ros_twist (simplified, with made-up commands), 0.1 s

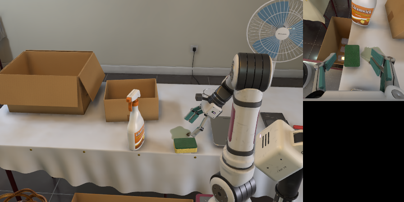R 487 -309 113, 60 8 -80, 14 -99 1, 93. Camera 565 684 856, 8 -84 -53, -100 -8 -1

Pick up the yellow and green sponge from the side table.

twist: {linear: {x: -0.030, y: 0.003, z: -0.086}, angular: {x: -0.09, y: 0.37, z: 0.06}}
gripper: {position: 0.093}
